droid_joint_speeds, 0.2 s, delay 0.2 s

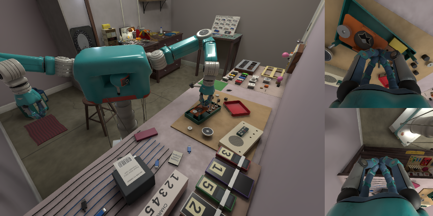R joints 106 90 -83 124 113 -88 -33, 369 -318 177, 0 1 -100, 3 100 1, 5, tips 0 -9 124, 9 0 124, 0 9 123, -9 0 123. L joints 80 117 -86 122 -77 74 -140, 315 504 80, 0 0 -100, -94 -34 0, 6, tips 0 9 124, 10 0 124, 0 -10 123, -9 0 123. Torso joints 338. Base. Camera 984 138 598, -79 13 -60, 18 98 -2

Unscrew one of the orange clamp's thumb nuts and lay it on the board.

[0.00, -0.03, 0.00, -0.01, 0.00, -0.01, 0.01, 0.97, 0.000, 0.000, 0.000, 0.000, 0.000, 0.000, 0.000, 0.000, 0.000, 0.000, 0.000, 0.000, -0.10, -0.05, -0.04, 0.00, -0.06, -0.13, 0.25, 0.96, 0.000, 0.000, 0.000, 0.000, 0.000, 0.000, 0.000, 0.000, 0.000, 0.000, 0.000, 0.000, 0.000, 0.000, 0.000, 0.00]
